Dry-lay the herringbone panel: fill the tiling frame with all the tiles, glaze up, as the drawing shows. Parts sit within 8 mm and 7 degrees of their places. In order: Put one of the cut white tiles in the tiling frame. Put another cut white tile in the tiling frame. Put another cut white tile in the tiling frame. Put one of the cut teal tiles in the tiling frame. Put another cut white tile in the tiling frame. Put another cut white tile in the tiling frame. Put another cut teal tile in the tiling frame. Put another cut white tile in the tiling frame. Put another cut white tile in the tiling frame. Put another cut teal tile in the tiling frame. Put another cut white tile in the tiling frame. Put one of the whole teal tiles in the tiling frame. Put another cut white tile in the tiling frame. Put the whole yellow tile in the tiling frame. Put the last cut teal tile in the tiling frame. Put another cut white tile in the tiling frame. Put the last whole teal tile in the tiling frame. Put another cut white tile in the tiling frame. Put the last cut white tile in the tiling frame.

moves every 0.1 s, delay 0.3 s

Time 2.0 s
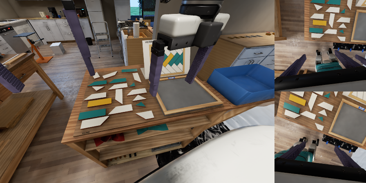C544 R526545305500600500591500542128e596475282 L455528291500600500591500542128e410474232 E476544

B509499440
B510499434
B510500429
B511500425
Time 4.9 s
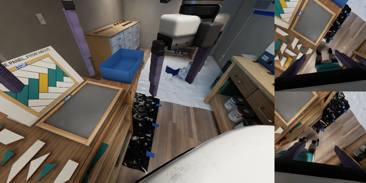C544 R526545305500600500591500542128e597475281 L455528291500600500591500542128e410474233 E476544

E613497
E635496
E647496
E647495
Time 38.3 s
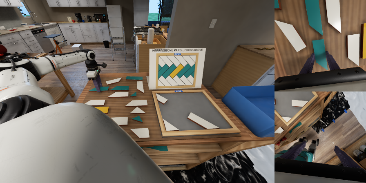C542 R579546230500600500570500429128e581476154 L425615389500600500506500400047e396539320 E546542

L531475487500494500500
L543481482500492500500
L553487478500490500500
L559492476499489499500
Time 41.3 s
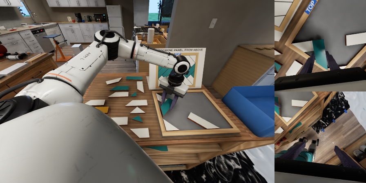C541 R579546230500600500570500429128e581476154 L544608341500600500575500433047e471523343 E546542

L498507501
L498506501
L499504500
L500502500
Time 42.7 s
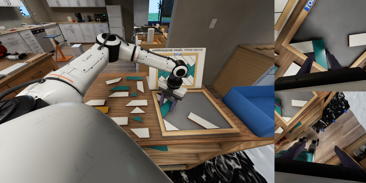C541 R579546230500600500570500429128e581476154 L543613341500600500575500434057e471525343 E546542

L490479507
L479481514500502500505
L467485522500504500500e466493504
L458490529500505500500e459495503
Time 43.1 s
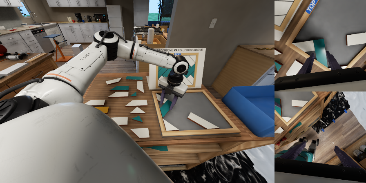C541 R579546230500600500570500429128e581476154 L542607342500600500575500433053e470524343 E546542

L452493534500506500500e454499501
L448497536500506501500
L447499536500506501500
L447500536500506501500
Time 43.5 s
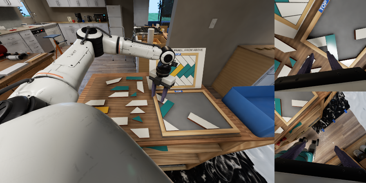C541 R579546230500600500570500429128e581476154 L527602352501600500571499429058e456521345 E546542

L448500536500506500500
L448500536501506500500e466505491
L447500536501506501500
L448500536500506501500
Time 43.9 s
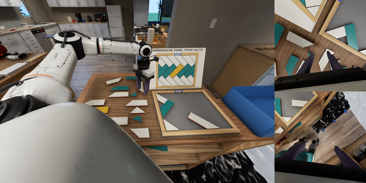C541 R579546230500600500570500429128e581476154 L504601368501600499564499423058e436524343 E546542

L448500536500506501500
L448500537501506501500
L447500536501506501500
L448503535500506500500
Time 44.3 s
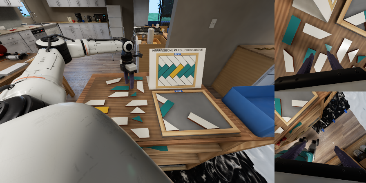C541 R579546230500600500570500429128e581476154 L481601383501600499556499417058e422527339 E546542

L449509535500506500500e500500500
L453516533501505501500
L459521530501505501500
L468522523501504501500
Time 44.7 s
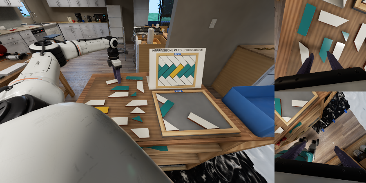C541 R579546230500600500570500429128e581476154 L458602399501600499549499413058e417530336 E546542

L479518516
L489511509501502500500
L496504504501501500500
hold
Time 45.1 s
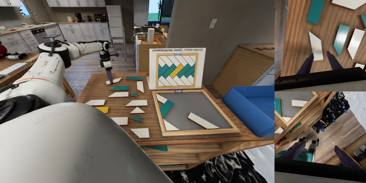C542 R579546230500600500570500429128e581476154 L441610409500600499543499410058e420531338 E546542

hold
hold
L501503500
L501506500
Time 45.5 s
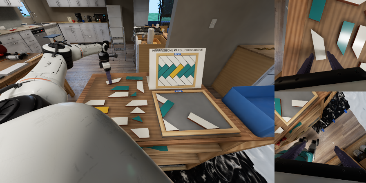C541 R579546230500600500570500429128e581476154 L439612411500600500542500409058e422533339 E546542

L501509500
L500509500500500500460
L500506500500500500460
L500502500500500500460
hold
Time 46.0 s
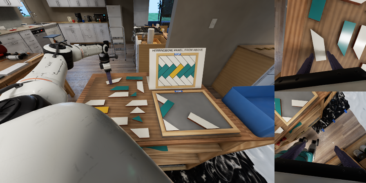C541 R579546230500600500570500429128e581476154 L440615411500600500542500409058e422533339 E546542

hold
L500500500500500500490
L500498500500500500490
L500488500500500500490
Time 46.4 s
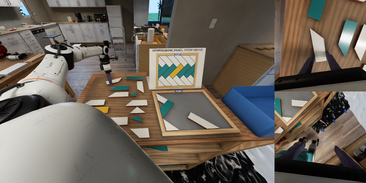C541 R579546230500600500570500429128e581476154 L440616411500600500543500409047e423534339 E546542

L502476499
L507469495500502500500
L514469489500504500500
L526474481500507500500
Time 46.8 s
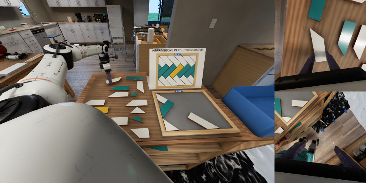C542 R579546230500600500570500429128e581476154 L440613411500600500542500409047e422533339 E546542

L536480473500510500500e489493494
L544486467499512500500
L549492463499513499500
L551497462499514499500
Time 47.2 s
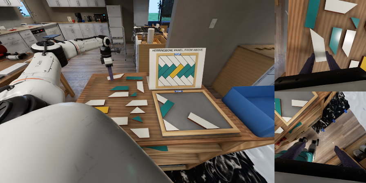C542 R579546230500600500570500429128e581476154 L448601405500600501535501406047e418530337 E546542

L551499462499514499500
L552500462499514499500e513494506
L552500462499514500500e519490508
L552500462499514500500
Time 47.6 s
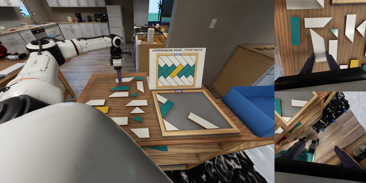C541 R579546230500600500570500429128e581476154 L469598390500600501516501401047e416529336 E546542

L551500461499514499500
L550500462499514499500
L551499462500514499500e534491509
L552500462500514499500e539490508
